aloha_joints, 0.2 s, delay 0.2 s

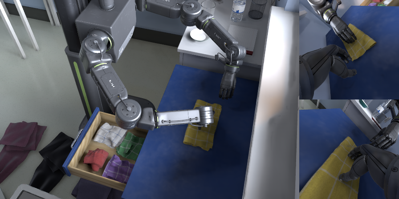R joints 67 45 -76 74 110 -67 -70, 550 -195 127, -1 0 -100, 1 100 0, 60, tips 12 3 105, 18 76 105, 3 75 105, -11 76 102, -23 75 92. L joints 85 4 -100 42 -54 61 116, 610 -36 168, 0 5 -100, 2 100 5, 30, tips 13 -18 104, 18 -60 105, 3 -60 105, -11 -61 102, -23 -62 92. Torso joints 566. Base. Camera 606 -992 1217, -23 60 -77, 95 32 -3
[1.487, 0.076, -1.753, 0.735, -0.947, 1.062, 2.022, 0.37, 0.013, -0.018, 0.104, 0.018, -0.060, 0.105, 0.003, -0.060, 0.105, -0.011, -0.061, 0.102, -0.023, -0.062, 0.092, 1.170, 0.777, -1.330, 1.296, 1.918, -1.171, -1.217, 0.74, 0.012, 0.003, 0.105, 0.018, 0.076, 0.105, 0.003, 0.075, 0.105, -0.011, 0.076, 0.102, -0.023, 0.075, 0.092, 0.566, 0.000, 0.000, 0.000]

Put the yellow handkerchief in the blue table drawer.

[1.487, 0.076, -1.753, 0.735, -0.947, 1.063, 2.022, 0.37, 0.013, -0.018, 0.105, 0.018, -0.061, 0.106, 0.003, -0.061, 0.105, -0.010, -0.061, 0.102, -0.023, -0.062, 0.091, 1.157, 0.772, -1.330, 1.288, 1.915, -1.162, -1.226, 0.74, 0.012, 0.003, 0.104, 0.018, 0.076, 0.105, 0.003, 0.076, 0.105, -0.011, 0.076, 0.102, -0.023, 0.077, 0.091, 0.566, 0.000, 0.000, 0.000]
